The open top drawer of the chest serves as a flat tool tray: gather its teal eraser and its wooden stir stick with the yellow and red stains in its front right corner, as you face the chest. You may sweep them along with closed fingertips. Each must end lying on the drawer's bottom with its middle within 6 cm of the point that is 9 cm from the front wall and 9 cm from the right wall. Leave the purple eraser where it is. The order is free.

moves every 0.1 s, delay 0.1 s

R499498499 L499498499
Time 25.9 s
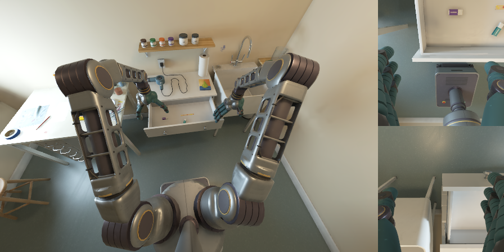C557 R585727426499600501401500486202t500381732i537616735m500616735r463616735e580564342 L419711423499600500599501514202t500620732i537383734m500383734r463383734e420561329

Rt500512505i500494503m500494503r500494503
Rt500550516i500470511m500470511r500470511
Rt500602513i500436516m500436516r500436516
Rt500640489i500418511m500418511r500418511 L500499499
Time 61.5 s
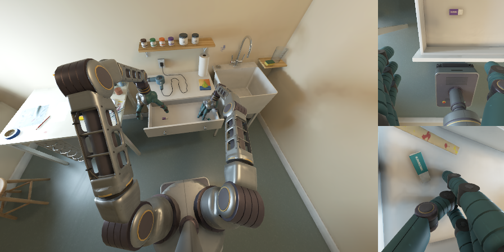C557 R538773465465593489414463465000t500537722i537515749m500557752r463515749e566647371 L419711423499600499599501514202t500620732i537383734m500383734r463383734e421561329

R494487473499488503500i500499500m500475498
R495492467498486504500i500501500
R495497467497486504500t500514489i500501500m500475498
R497501473497489503500i500501500m500474497
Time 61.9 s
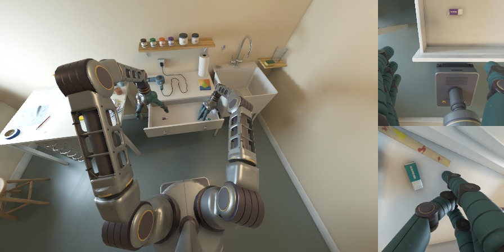C557 R536769456464592483421461453000t500538721i537514749m500556751r463515749e570637370 L419711423499600499599501514202t500620732i537383734m500383734r463383734e421561329

R499504482497493502500
R500504490498496502500m500475499
R500505494t500513489m500471498
R501504497m500474499
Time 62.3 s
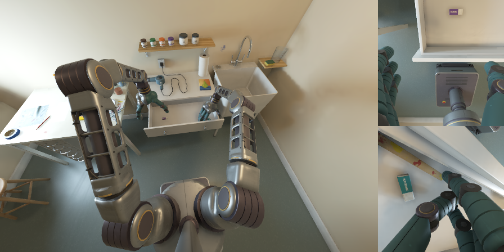C557 R535771448464590476429457445000t500539721i537515748m500556751r463515749e572637370 L419711423499600499599501514202t500620732i537383734m500383734r463383734e421561329

R501503499t500513488m500472499
R501502499m500474500
Rm500472499
Rt500514488m500475499
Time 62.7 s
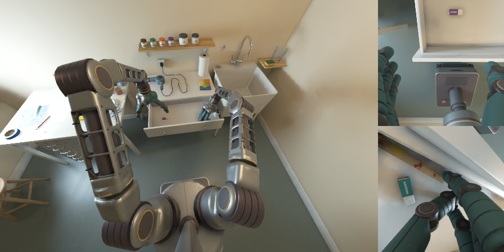C557 R535773447463590476429456445000t500538721i537515749m500557752r463515749e572640370 L419711423499600499599501514202t500620732i537383734m500383734r463383734e421561329

Rt500515488
Rm500475498
R499499500t500515489
R500499502
R501499505500501500500i500499500m500474497
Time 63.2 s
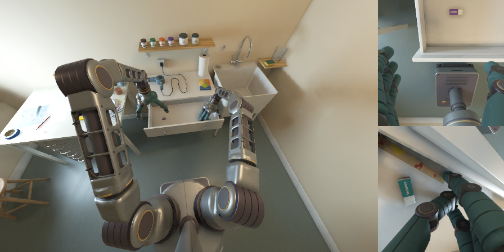C557 R536773448463590476429456445000t500539721i537515749m500556751r463515749e572640370 L419711423499600499599501514202t500620732i537383734m500383734r463383734e421561329

R502499508501502499500m500473497
R502499511502504498500i500497500m500472498
R503498513502506498500m500471498
R504498516502507498500t500512489i500494499m500473499
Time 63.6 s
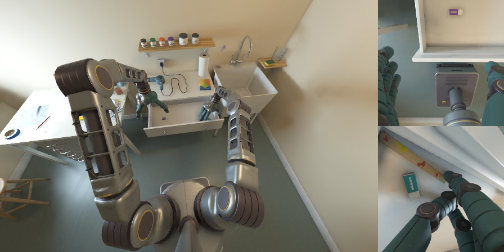C557 R537773452463590478426457448000t500540721i537518750m500556751r463515749e570644370 L419711423499600499599501514202t500620732i537383734m500383734r463383734e421561329

R505498517503508497500m500471499
R504498517503509496500t500512488i500494498m500473500
R505497518503510496500t500513488
R505498517503509497500i500497499m500474499
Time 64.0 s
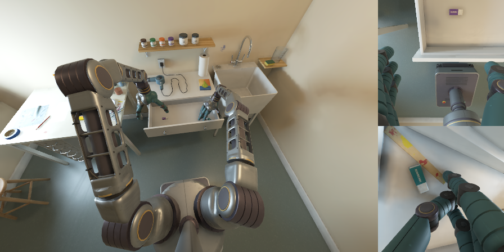C557 R539773459465592484419461456000t500538721i537515749m500557752r463515749e568646371 L419711423499600499599501514202t500620732i537383734m500383734r463383734e421561329

R505498515503508497500t500515488i500497499m500474498
R504498513503507497500i500497499
R503498510502505498500m500475498
R501499505502503498500t500514489
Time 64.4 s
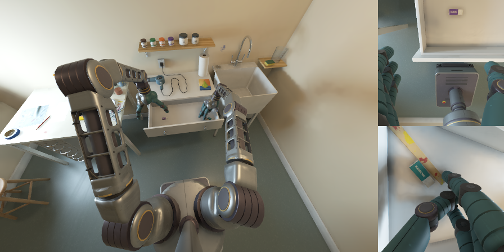C557 R541773466466594489413465465000t500538721i537514748m500556751r463515749e566648371 L419711423499600500599501514202t500620732i537383734m500383734r463383734e421561329

R500499501t500514489i500499500m500474498
Rt500514490m500474497
R499500499501500500500t500514489i500499500
Ri500499500m500473498
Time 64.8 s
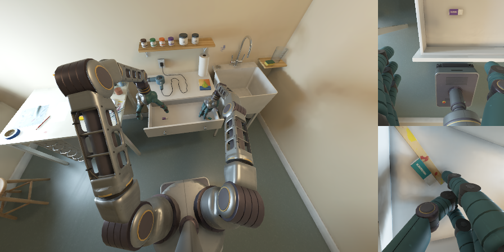C557 R542773467467594490412466466000t500539721i537514748m500556751r463515749e565649371 L419711423499600499599501514202t500620732i537383734m500383734r463383734e421561329

Rt500512489m500474499
Rt500512489m500470499
R498493497501501499500t500512488m500473500
R496483497502502498500t500513488m500473499
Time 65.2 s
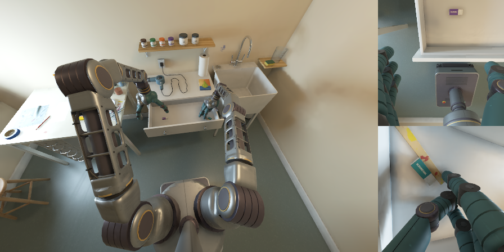C557 R542773467467594490412466467000t500539721i537514749m500556751r463515749e564650371 L419711423499600499599501514202t500620732i537383734m500383734r463383734e421561329

R494468495502503496500i500501500m500475499
R491454493502504494500t500515488
R487446491502504493500
R485444490501504492500m500475498
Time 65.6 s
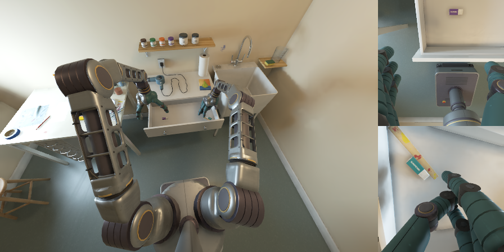C557 R539760466473596495408473470000t500538722i537514748m500556752r463515749e568628370 L419711423499600499599501514202t500620732i537383734m500383734r463383734e421561329

R482447490500504492500t500516488
R482452491499504493500
R483461491499503494500m500474497
R485473492499502495500m500473497
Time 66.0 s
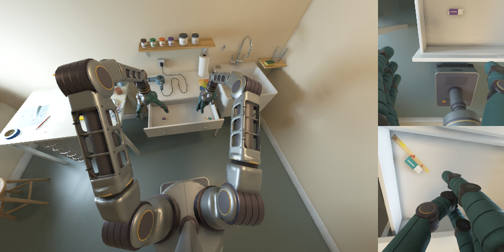C557 R532739463483599498404483476000t500539721i537514749m500557751r463515749e564602366 L419711423499600499599501514202t500620732i537383734m500383734r463383734e421561329

R488485494499501497500m500472497
R494494497t500514488m500470498
Rt500515487m500473499
R500498499m500470498 L501498499
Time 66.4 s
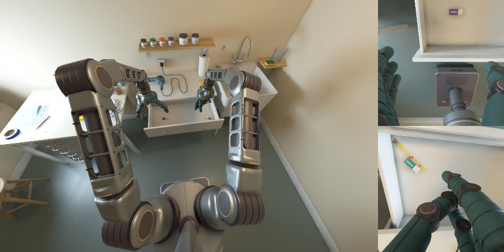C557 R529734461487599498403487477000t500540720i537514749m500556750r463515749e559594365 L419711423499600499599501514202t500620732i537383734m500383734r463383734e421561329

Rt500515486m500473500
Rm500471499
Rm500473499
R500499499t500516486m500473499
Rt500514487
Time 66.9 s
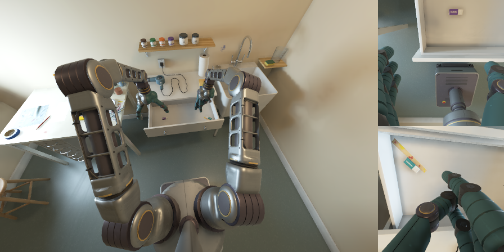C557 R529734461486599498404486477000t500539721i537514749m500558751r463515749e559595365 L419711423499600499599501514202t500620732i537383734m500383734r463383734e421561329

Rt500513489m500474498
L499498498
Rt500514490
Rt500516488m500472497
L500499499
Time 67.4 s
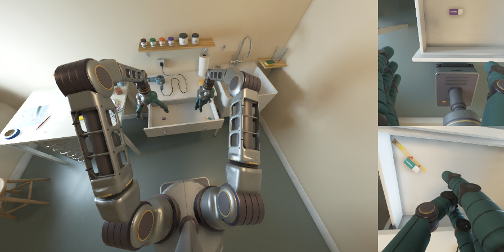C557 R529734461486599498404486477000t500539721i537514749m500556751r463515749e559595365 L419711423499600499599501514202t500620732i537383734m500383734r463383734e421561329

Rt500515487m500472498
Rm500473499
Rt500514487m500470499
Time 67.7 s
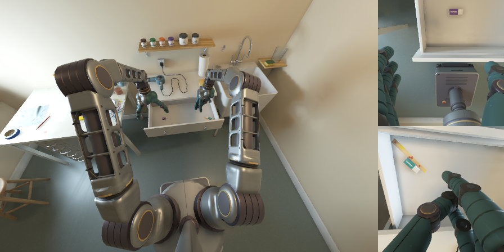C557 R529734461486599498404486477000t500541721i537514749m500557750r463515749e559595365 L419711423499600499599501514202t500620732i537383734m500383734r463383734e421561329

Rm500472500
Rm500471499
Rm500473499
Rt500515487m500473498
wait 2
Rt500515488m500473497
Rm500472497
Rt500515488m500472498
Rt500514488m500473499
Rt500514487m500469498
Rm500472499
Rm500471499
Rm500473499
Rm500472498
Rt500515487
Rt500515488
hold
Rm500474498
Rt500515487m500472498
Rm500473499
Rt500515486m500471499
Rt500515487m500473499
Rt500515487m500472498
Rm500473498
Rt500515488m500473498
Rm500472498
Rm500472497
Rm500473498
Rt500515487m500473499
Rt500514487m500470498
Rm500472499
Rm500471499
Rm500473499
Rt500515488m500472498
Rm500473498
Rm500473497
Rt500515488m500472497
Rm500471498
Rt500514488m500473499
Rm500469498
Rt500514487m500472499
Rm500470499
Rm500472499
Rm500471498
Rt500515487m500472498
Rt500515488
Rm500472498
Rm500472497
Rm500472498
Rm500471498
Rt500514487m500473499
Rm500470499
Rm500472499
hold
Rt500515488
Rm500472498
hold
Rt500515488m500472497
Rm500472497
Rm500473498
Rt500514488m500470498
Rm500472499
Rt500514487m500469499
Rm500472500
Rm500471499
Rt500515487m500473499
Rm500473498
Rt500515487
Rt500515488
Rt500515488m500473497
Rm500472497
Rm500471497
Rt500514488m500473499
Rm500469498
Rt500514487m500472499
Rm500470499
Rm500473500
Rm500471499
Rm500473499
Rt500515487
Rm500473498
hold
Rt500516488
Rm500473497
Rm500472497
Rt500514488
Rm500472499
Rt500513488m500468498
Rt500513487m500472499
Rm500470499
Rm500472500
Rm500471499
Rm500473499
Rt500516487m500474498
hold
Rm500474498
Rt500515488m500473497
Rm500472497
Rt500515488m500473498
Rt500514488m500470498
Rm500473499
Rt500514487m500469499
Rm500472500
Rm500471499
Rt500515487m500473499
Rm500473498
hold
Rt500516488
Rm500473497
Rm500472497
Rt500514488m500471498
Rm500472499
Rt500513488m500469498
Rm500472499
Rm500470498
Rm500472498
Rt500514489m500470497
Rm500472498
Rt500514488m500470497
Rm500472499
Rm500469498
Rt500514487m500472500
Rm500470499
Rt500514487m500472499
Rt500515487m500473499
Rm500473498
Rt500515488
hold
Rm500472497
hold
Rm500471498
Rt500514488m500473499
Rm500469498
Rt500514487m500472499
Rm500470498
Rt500514488m500472499
Rm500471498
done
